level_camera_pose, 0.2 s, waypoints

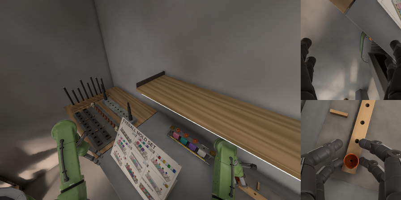R 489 688 207, 53 81 -26, -43 0 -90, 26, tips 19 -20 146, 18 21 146, -18 21 146, -18 -21 147. L -353 610 277, 0 100 0, 100 0 -7, 126, tips 18 74 147, 18 -74 147, -18 -74 147, -18 74 147. Base. Camera 746, 0 59 81, 100 0 0
R622672302553581474457500410026t500500500i500500500m500500500r500500500 L412652319500600500600500493126t500500500i500500500m500500500r500500500 B500500500

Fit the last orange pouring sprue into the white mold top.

R622672302553581474457500410017t500506498i500492497m500491497r500509497
